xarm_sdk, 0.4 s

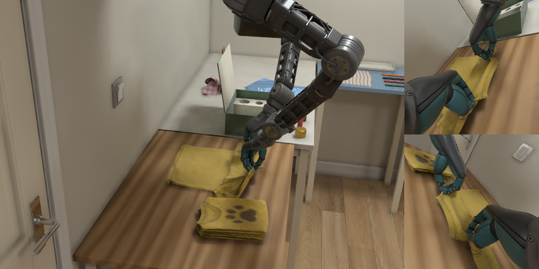R -14 -74 67, 0 0 -100, 84 54 0, 0, tips 16 49 120, 24 56 125, 3 56 125, -12 51 121. L -22 91 69, -6 4 -100, -76 65 7, 0, tips 14 -46 121, 17 -59 125, 4 -57 124, -12 -53 121. Base. Camera -72 1683 965, 14 -89 -44, -99 -16 2
right.set_servo_cartesian([-13.8, -74.2, 66.6, 180.0, -0.2, 122.6])
right.set_gripper_position(0)
right.move_thumb(15.8, 49.3, 120.5)
right.move_index(23.6, 55.5, 124.9)
right.move_middle(2.9, 56.1, 124.8)
right.move_ring(-12.1, 51.3, 121.2)
left.set_servo_cartesian([-22.2, 91.3, 69.3, 176.2, -0.6, -130.3])
left.set_gripper_position(0)
left.move_thumb(14.1, -46.0, 120.8)
left.move_index(16.6, -59.2, 125.0)
left.move_middle(3.9, -56.8, 123.9)
left.move_ring(-12.3, -53.0, 121.3)
base.move(0.0, 0.0, 0.0)

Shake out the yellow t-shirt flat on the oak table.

right.set_servo_cartesian([-47.4, -72.1, 44.3, 180.0, -0.2, 122.5])
right.move_thumb(20.2, 75.2, 104.5)
right.move_index(19.3, 35.3, 114.9)
right.move_middle(4.3, 45.9, 119.8)
right.move_ring(-12.1, 52.0, 121.2)
left.set_servo_cartesian([-55.9, 93.0, 46.5, 176.2, -0.6, -130.3])
left.move_thumb(20.0, -72.7, 105.0)
left.move_index(20.0, -36.3, 115.0)
left.move_middle(4.8, -49.4, 120.2)
